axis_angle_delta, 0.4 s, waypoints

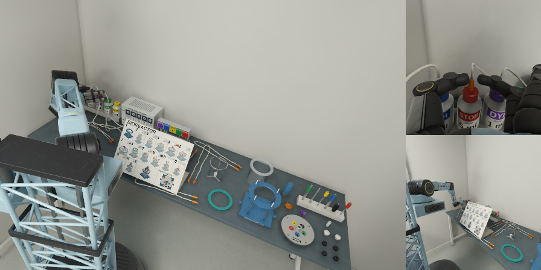R 943 418 972, 95 -31 11, -31 -95 4, 15, tips 0 -20 158, 30 124 158, 0 18 160, -30 120 161. Base. Camera -588 -432 2015, 78 1 -62, 15 -97 17

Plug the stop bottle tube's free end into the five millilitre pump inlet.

position: -6.0 0.5 2.0; rotation: -0.07 1.00 -0.04 21.7; gripper: 1.5; thumb: 0.0 0.0 0.0; index: 0.0 0.1 -0.1; middle: 0.0 0.0 0.0; ring: 0.0 0.4 -0.4
base: 0.0 0.0 0.0
